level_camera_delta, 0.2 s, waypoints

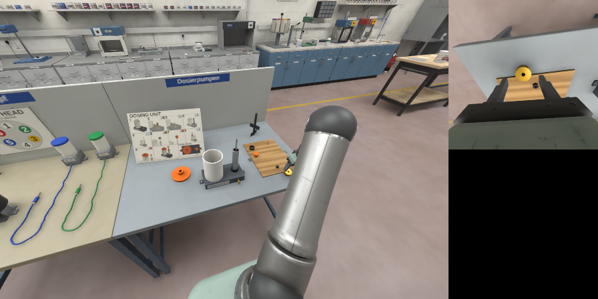R 368 653 593, -8 97 23, -96 -2 -26, 66. Base. Head -17 41. Camera 1570, 0 66 75, 100 0 0

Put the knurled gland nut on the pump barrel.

R499509502500500500500
